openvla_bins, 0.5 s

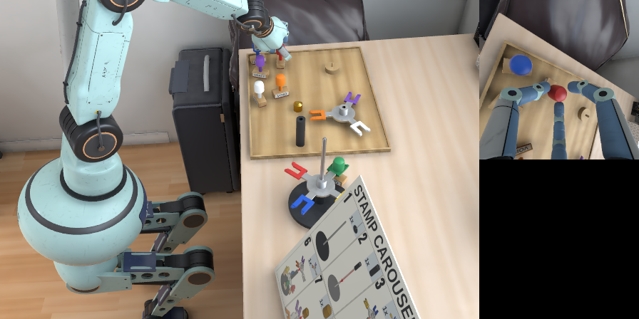R 116 -317 1398, 37 14 92, 93 -14 -35, 34, tips 0 -25 146, 21 12 147, -22 13 146. Base. Camera 1644, -7 -67 -74

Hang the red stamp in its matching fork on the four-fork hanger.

128 128 128 128 128 128 43 128 130 128 126 127 128 133 126 128 128 128 128
